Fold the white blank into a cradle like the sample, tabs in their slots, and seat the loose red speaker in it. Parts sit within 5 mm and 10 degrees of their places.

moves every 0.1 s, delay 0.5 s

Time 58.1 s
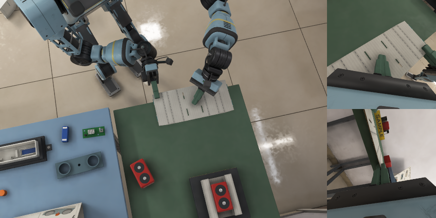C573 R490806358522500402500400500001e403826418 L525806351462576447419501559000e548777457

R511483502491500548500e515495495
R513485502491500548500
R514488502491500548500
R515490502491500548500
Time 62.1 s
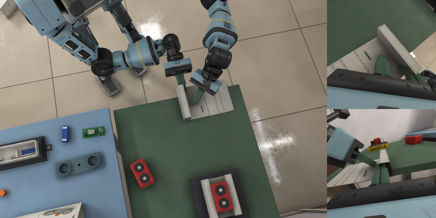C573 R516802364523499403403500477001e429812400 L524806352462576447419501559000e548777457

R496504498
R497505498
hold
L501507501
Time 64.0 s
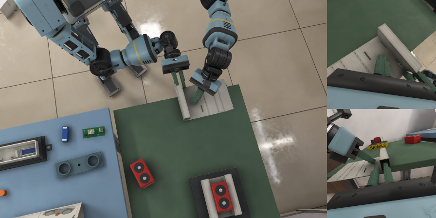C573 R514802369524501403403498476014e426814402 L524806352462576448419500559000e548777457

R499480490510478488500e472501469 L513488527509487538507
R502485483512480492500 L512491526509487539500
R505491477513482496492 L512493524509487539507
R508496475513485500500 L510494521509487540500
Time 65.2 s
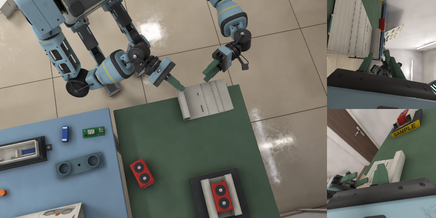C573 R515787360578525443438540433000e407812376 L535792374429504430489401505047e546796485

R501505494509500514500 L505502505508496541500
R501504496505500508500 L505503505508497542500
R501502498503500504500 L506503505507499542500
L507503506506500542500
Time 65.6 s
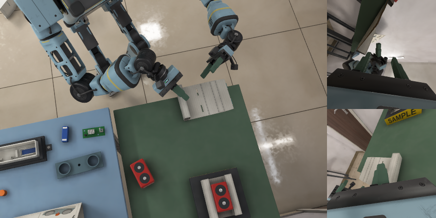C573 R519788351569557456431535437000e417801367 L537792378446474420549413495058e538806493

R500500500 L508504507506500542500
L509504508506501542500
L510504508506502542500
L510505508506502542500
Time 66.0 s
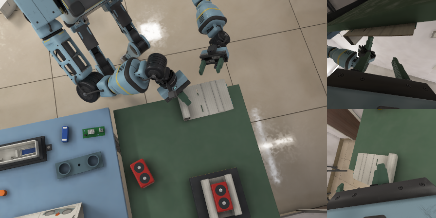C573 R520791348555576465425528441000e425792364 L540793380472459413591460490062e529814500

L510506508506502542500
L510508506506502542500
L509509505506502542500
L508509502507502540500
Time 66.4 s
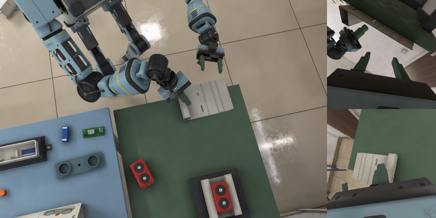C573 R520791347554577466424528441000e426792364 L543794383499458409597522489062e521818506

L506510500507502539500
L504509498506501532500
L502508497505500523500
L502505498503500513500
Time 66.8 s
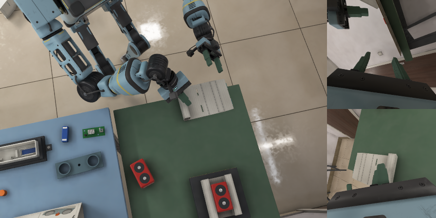C573 R520791347554577466424528441000e426792364 L548797386518473406564576490062e517819512

L501502499501500506500
Le503499500
L500500500500500501500
hold
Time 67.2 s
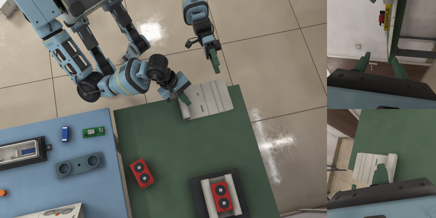C573 R520791347554577466424528441000e426792364 L550801386525494403513599498062e515820512

hold
R500504500500499500500
R500511500499498500500
R500513499
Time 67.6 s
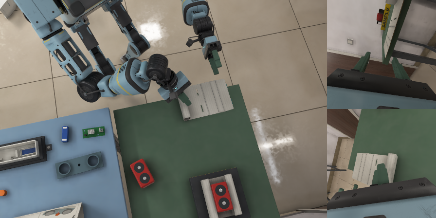C573 R520791347554577466424528441000e426792364 L551802386525500403500600500062e514820510

R500507499
hold
hold
L501503495500500500492
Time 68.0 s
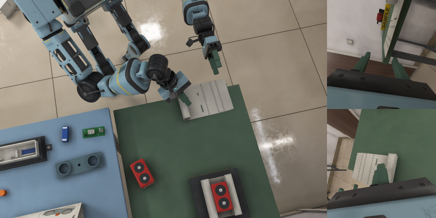C573 R520791347555577466425528440000e425792364 L551802386525500403499600500062e515820510

R500502500 L502506489500500500477
R500504500 L504508484
R500504500 L504508482500501499483
R499503500 L505507481
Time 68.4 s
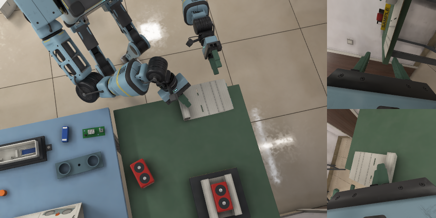C573 R520795347555577467425527439000e424793364 L551802386525500403499600500062e515820510

R499504500 L505505481500500500493
R500505500 L504502485500500500500
R500505500 L501501491
L501501497
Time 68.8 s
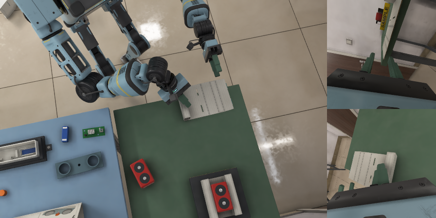C573 R520795347555576466425527439000e424794364 L552804382525500403499600500039e515820507

R499506500
hold
L500500499500500500482
hold
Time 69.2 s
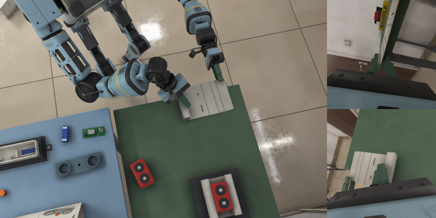C573 R520796347556576466426527439000e423794364 L553806374525500403500600500018e518820500

hold
R500506499
hold
hold
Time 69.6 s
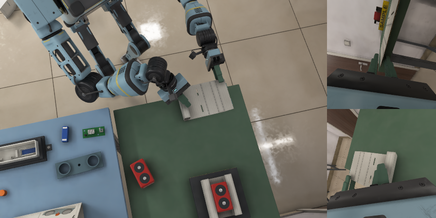C573 R520796348556576466426527439000e423794365 L554807373525500403500600500018e518820499

L501498500502500494500
L500494500504500485500
L499488500507500473500
L498484499510500463500
L495482498511501456500
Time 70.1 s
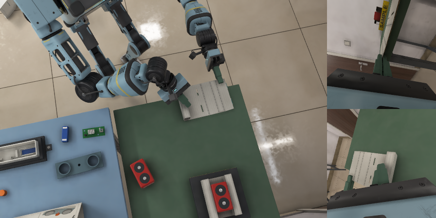C573 R520796348556576466426528439000e423794365 L553807373525500403500600500001e518820499

L493483498512501453500
L491484498513500453500
L489485497513500454500e522485501
L487487496513500453500e525482500
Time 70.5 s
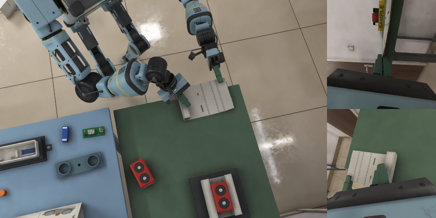C573 R520796348556576466426528439000e423794365 L553804373525500403522597505001e520819499

L486490496513500453500
L485492496513500453500
L485495495513500454500
L485497495513500454500
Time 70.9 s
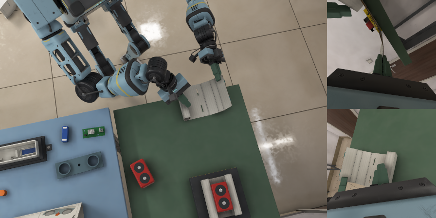C573 R520796348556576466426528439000e423794365 L550796372525499403577560519001e527815500

L485499495513499453500
L485502494513499454500e520480489
L486504494513499453500
L489506494514498453500
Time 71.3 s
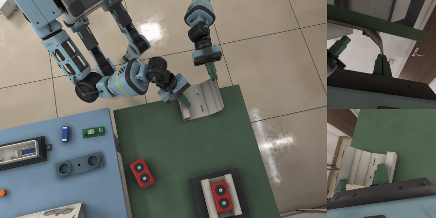C573 R520796347556576466426527439000e423794365 L544791371524499403597492524001e536808499

R500506500 L490507495513498454500
L491509495513499454500
L493510495513499454500e511483486
L494511495513499453500e511483486
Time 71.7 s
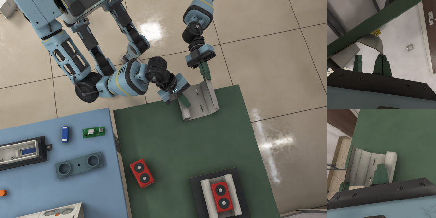C573 R520796347556576466426527439000e423794365 L537790370523498403567428517001e544801497

L496511496512499454500e508485487
R500507500 L497512496512499453500e507486487
L497511496512499453500
L496510496512499453500
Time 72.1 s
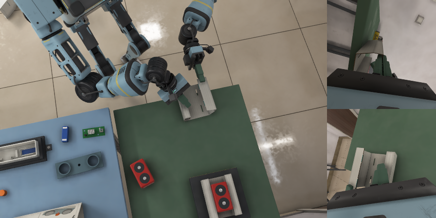C573 R520796347556576466425527439000e423794364 L532792368524499403503400502001e549794493

L495509495511499454500
L495508496510500460500e503489485
L496507496507500468500e502490487
L498505496504500480500e500495491
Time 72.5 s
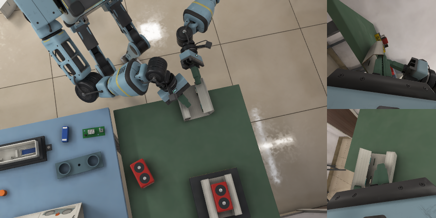C573 R520796347556576466426527439000e423794365 L529796368524500403438423485001e554786488

L499502497502500490500
hold
hold
hold
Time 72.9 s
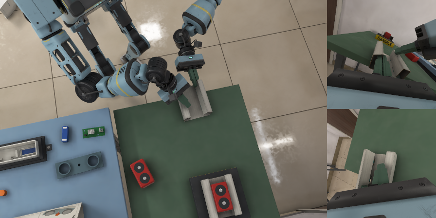C573 R520796347556576466425527439000e423794365 L527800367524500403406474477001e556781483

L500502498
L499505498
L499507498
L500506498
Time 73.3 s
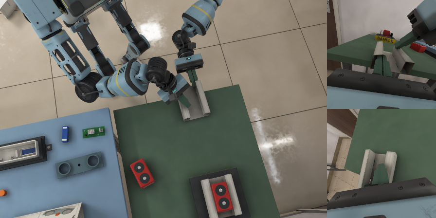C573 R520796347556576466425527439000e423794365 L526801367524500403403501476001e556779481

L501505498
L503505498500499500500
L504504499
L505504499
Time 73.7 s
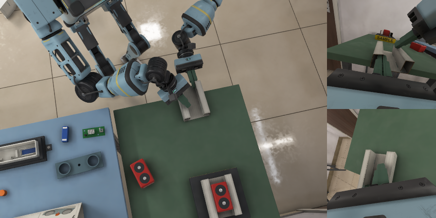C573 R520796347556576466425527439000e423794365 L526802367524500403403501476001e556780481

L506504499500500499500
L507504500
L507504500
L505502500500499500500
L506503500
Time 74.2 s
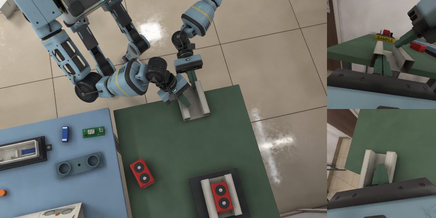C573 R520796347556576466426527439000e423794365 L526802367524500403403501476001e556780481

L505504500
L505505500
hold
hold
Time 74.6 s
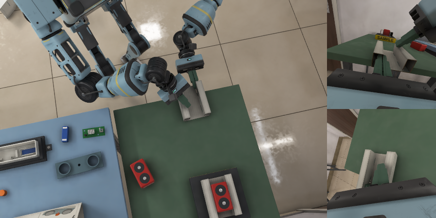C573 R520796347556576466426527439000e423794365 L527803367523500403403502477001e556780481

R500499500 L502503500500499500500
R500492499 L500501499500500500500
R501484499 L500501496
R500480500499500498500 L501501491
R497484500494503491500 L503501485
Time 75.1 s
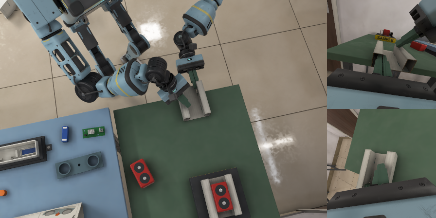C573 R520796347556575466426528439000e423794365 L527803367523500403403502477001e556780482

R493490499488507482500e478524506 L505501481
R485491500483508474500e462536510 L504501479
R475486501479506470500e448539511 L505501480
R465481501477500471500 L503501485
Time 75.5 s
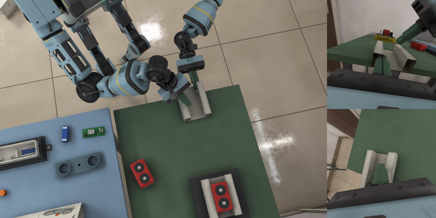C573 R520791347555576466425527439000e424792364 L528803366522500403403502478001e556780481

R458478502475495475510 L502501491500500500513
R454475502474490484500 L501501496
R452474501472486492526
R455472497473484500500
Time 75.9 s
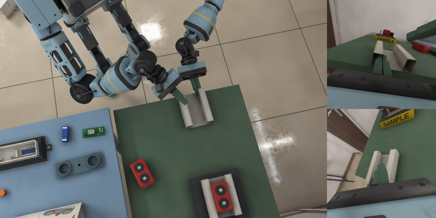C573 R517787347568555452428536440000e416800365 L529803359523500403403502477001e555780476

R460472492476484507522e431448467
R467474482481486513500e442431464 L500500501
R474478473488488517522e454422468 L500500502
R482486461498494518500e471428476 L499500506
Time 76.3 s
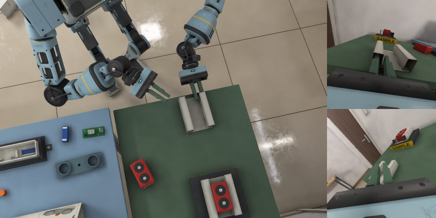C573 R497776348585506447448532421017e387809365 L530803354523500403403502477014e554780473

R489494453507500516517 L497500512
R494505449513505514500 L495501518
R496513446515509514511 L496500523500500500508
R496519446515512514500 L508496524498505500500
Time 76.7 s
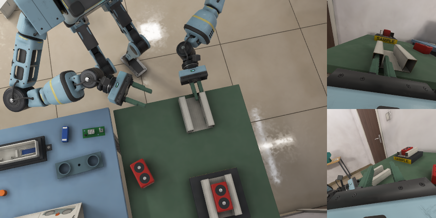C573 R481766342594503466466499406052e358788352 L530803355523500403403502477014e554780473

R496523447515514515500 L522492524496511501534e514485538
R496527448514517515500 L536489528498514502500e515477548
R495529451512520516500 L542489531502515502524e512475552
R494530456511524517500 L546491533505512501500e508475549
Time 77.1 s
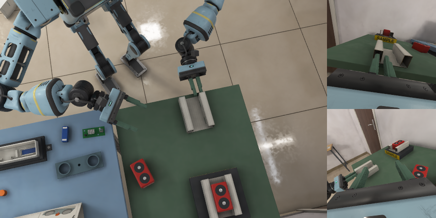C573 R477765322590528467465501406083e351764344 L529803361523500403403502477014e555780476

R495528461509526516500 L547494531508507500500
R497522473507524513500 L540496524507503500500
R498515485505521510500 L529499517505501500500
R499508493503514507500 L516501509503500500500
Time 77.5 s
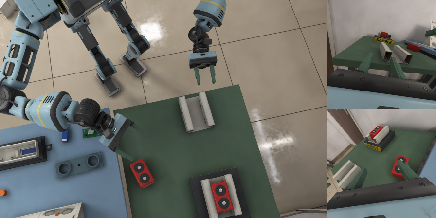C573 R475775298572555457444509418086e360761340 L539799372507497400400500493056e560775492

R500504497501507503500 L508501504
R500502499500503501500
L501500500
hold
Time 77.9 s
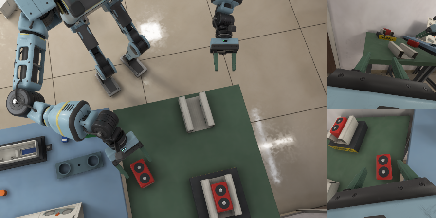C573 R474786284541573445418503443086e376760336 L557797384498507400400500502060e562766510

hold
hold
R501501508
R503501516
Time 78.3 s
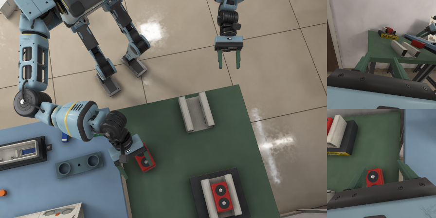C573 R474787283531576443412500452086e383760336 L561797386498509400400500502060e562764512

R505502525499500500500
R506503530
R506503528
R504502520500501499500
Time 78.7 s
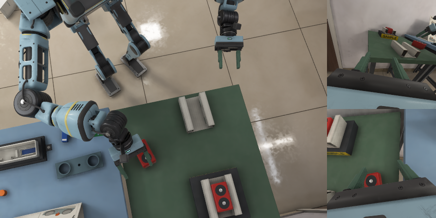C573 R474787283531576443412500452086e383760336 L561797386498509400400500502060e562764512

R502501512
R501501506
hold
hold
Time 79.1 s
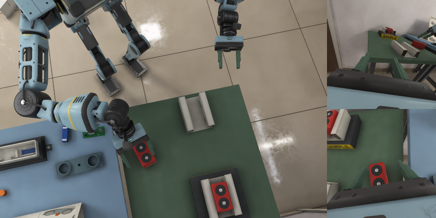C573 R476788294532575442412499452086e382761336 L561797386498509400400500502060e562764512

R500500500
hold
R501501500500500500494
R502504501500499500500
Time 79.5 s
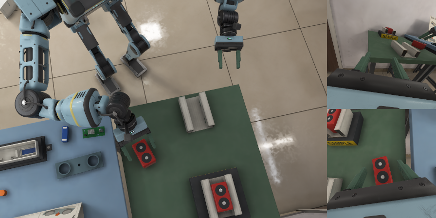C573 R476788299532575442412500453086e383762337 L561797386498509400400500502060e562764512

R504509502500498501495
R504515501
R504518499500499500500
R503514498
R501507499
R500503500
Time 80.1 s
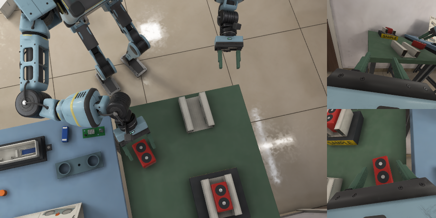C573 R477789299532575442412500452080e383763337 L561797386498509400400500502060e562764512

hold
hold
R500500499500500500460
R500500500500500500460
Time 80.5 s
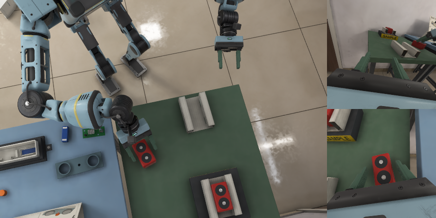C573 R478795299532575442413500451078e384765337 L561797386498509400400500502060e562764512

R500499500500500500460
R500499500500500500460
R500500500500500500490
R500500500499500500490
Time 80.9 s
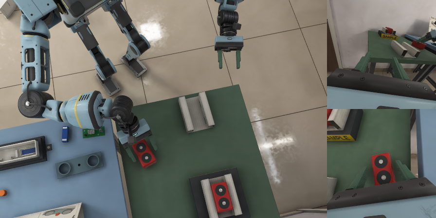C573 R478796299533575442413500450078e384766337 L561797386498509400400500502060e562764512

R500500500500500500490
R500500500500500500500
hold
hold
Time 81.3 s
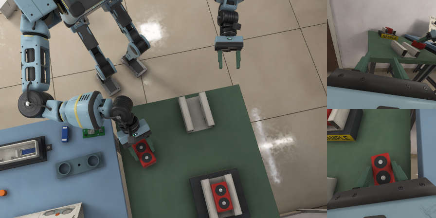C573 R478796299533575442413500450056e384766337 L561797386498509400400500502060e562764512

hold
R500492500
R501483500
R505470504500501499500
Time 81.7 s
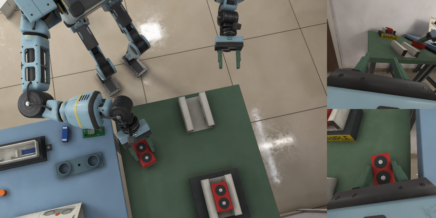C573 R478796299533575442413500450056e384766337 L561797386498509400400500502060e562764512

R511464510500502500500
R523469519500504500500
R534482527500505500500
R539493531500506500500e545492506
R540498532500506500500e547494510
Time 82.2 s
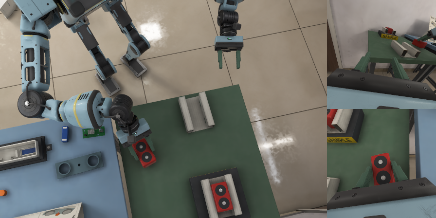C573 R479792299533575442413500451056e384764337 L561797386498509400400500502060e562764512

R539499532500506500500
R539500533500506500500
R540500533500506500500
R540502533500506500500
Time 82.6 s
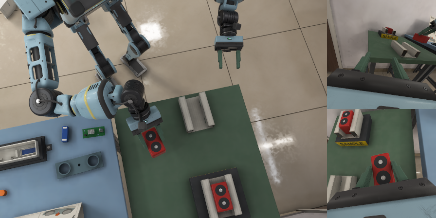C573 R490781308529575440410500456056e396760337 L561797386498509400400500502060e562764512

R540504533500506500500
R538505531500506500500
R531505525500504500500
R523504520500503500500
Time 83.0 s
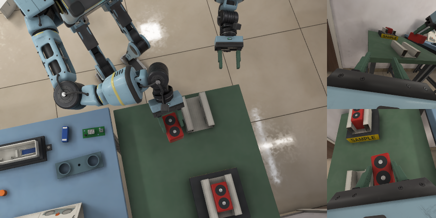C573 R507781322523575438406500465056e416758343 L561797386498509400400500502060e562764512

R513502511500502499500
R506501506
R502501502
R501500501500500500500
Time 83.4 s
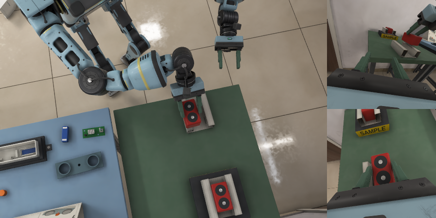C573 R523783335517575436404499473056e436756355 L561797386498509400400500502060e562764512

hold
hold
R500501499
R500503499500499500500
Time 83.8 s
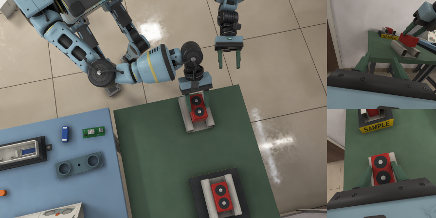C573 R528784340516575436403500476056e444755362 L561797386498509400400500502060e562764512

R499506499
R499509500
R500514500
R500517500
R500518500
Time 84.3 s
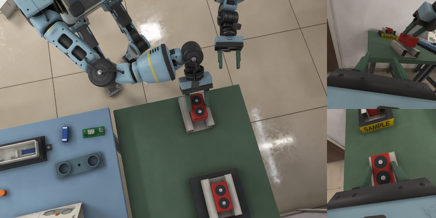C573 R528784340516575436403500476056e444755362 L561797386498509400400500502060e562764512

R500516500
R500511500
R500506500
hold
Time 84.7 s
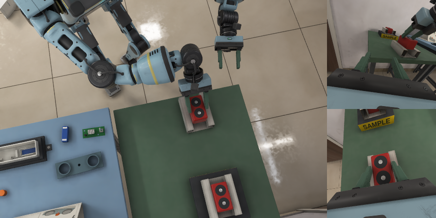C573 R528788340517575436403500475056e443758362 L561797386498509400400500502060e562764512

hold
hold
R500502500
R500505500
